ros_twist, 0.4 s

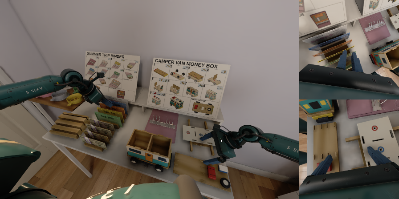R 441 -165 36, -2 54 -84, 100 7 2, 110. L 468 353 192, 38 -30 -87, -59 -81 2, 16. Base. Head 16 39. Camera 112 24 567, 75 22 -62, 28 -96 0

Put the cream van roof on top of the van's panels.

right_twist: {linear: {x: 0.042, y: -0.041, z: 0.088}, angular: {x: 0.00, y: 0.00, z: 0.00}}
right_gripper: {position: 0.110}
left_twist: {linear: {x: 0.000, y: 0.000, z: 0.000}, angular: {x: 0.00, y: 0.00, z: 0.00}}
left_gripper: {position: 0.016}
cmd_vel: {linear: {x: 0.000, y: 0.000}, angular: {z: 0.000}}
head: {pan: 0.00, tilt: 0.00}
